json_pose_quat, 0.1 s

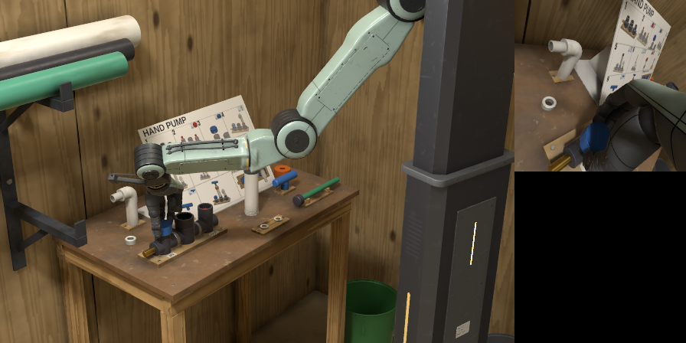R 450 449 870, 0 0 -100, 69 -72 0, 44, tips 20 23 149, 31 86 150, 8 87 150, -14 52 68. Base. Camera -1163 1301 1801, 75 -53 -40, -58 -81 0
{"arm": {"position": [0.450, 0.449, 0.870], "rotation": [0.000, -0.928, -0.372, -0.001], "gripper": 0.044, "thumb": [0.020, 0.023, 0.149], "index": [0.031, 0.086, 0.150], "middle": [0.008, 0.087, 0.150], "ring": [-0.014, 0.052, 0.068]}, "base": [0.000, 0.000, 0.000]}

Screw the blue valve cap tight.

{"arm": {"position": [0.449, 0.448, 0.871], "rotation": [0.000, -0.959, -0.282, -0.001], "gripper": 0.029, "thumb": [0.021, 0.045, 0.144], "index": [0.030, 0.076, 0.148], "middle": [0.007, 0.077, 0.147], "ring": [-0.014, 0.051, 0.068]}}
